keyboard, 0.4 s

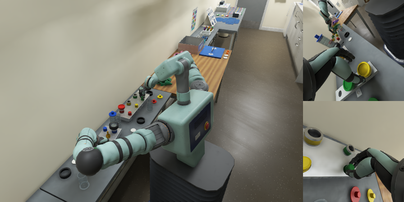R -55 900 1394, 0 100 0, -53 1 85, 16, tips 13 24 105, 18 53 105, 3 53 105. L -242 877 816, 0 100 0, -40 0 -92, 62, tips 12 -2 104, 17 -76 106, 3 -76 105. Base. Camera 1764, 1 56 83, 100 -2 0

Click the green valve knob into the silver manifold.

R> f9 x16 thumb 3 20 -13 index 0 -14 -8 middle 1 -8 -4
